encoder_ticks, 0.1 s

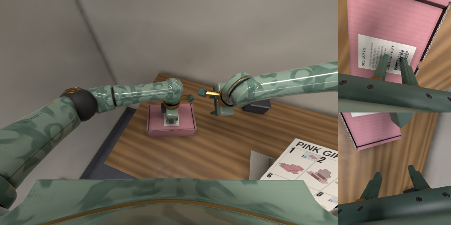R joints 99 46 -120 127 71 -77 23, 432 -187 1002, 43 2 -90, 90 4 43, 60. L joints 66 7 -90 79 92 -97 16, 430 -10 890, 1 0 -100, -100 -5 -1, 28. Torso joints 418. Base. Head 0 57. Camera 109 0 1442, 54 0 -84, 0 -100 0
3178,2571,686,3489,2856,1175,2305,60,2799,2133,1027,2943,3100,940,2227,28,418,0,0,2048,2049,2700

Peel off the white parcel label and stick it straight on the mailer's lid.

3178,2570,686,3486,2857,1175,2304,60,2794,2131,1027,2933,3099,945,2218,28,418,0,0,2048,2050,2700
